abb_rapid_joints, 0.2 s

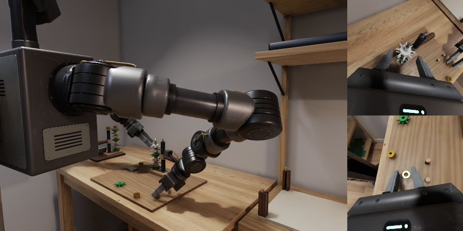R joints 76 55 -113 116 -27 8 -132, 393 -178 37, -6 71 -71, 100 9 0, 32. L joints 89 27 -100 103 -37 -15 -79, 591 14 168, 37 -59 -72, -85 -53 0, 63. Torso joints 801. Base. Camera -258 -667 418, 84 53 -11, 53 -84 -2
T_ROB_R: MoveAbsJ [76.0,54.7,-112.5,116.0,-27.5,8.2,-131.8], vmax, fine, tool0;
T_ROB_R: g_MoveTo 31.8;
T_ROB_L: MoveAbsJ [89.2,26.9,-99.9,103.4,-37.1,-15.2,-78.7], vmax, fine, tool0;
T_ROB_L: g_MoveTo 62.8;
Set_torso [800.7];
Set_base [0.0,0.0,0.0];

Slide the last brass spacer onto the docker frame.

T_ROB_R: MoveAbsJ [75.2,54.3,-112.6,115.0,-27.0,8.3,-132.5], vmax, fine, tool0;
T_ROB_L: MoveAbsJ [90.3,29.3,-101.3,101.4,-38.8,-5.1,-86.8], vmax, fine, tool0;
Set_base [-0.1,0.0,0.0];
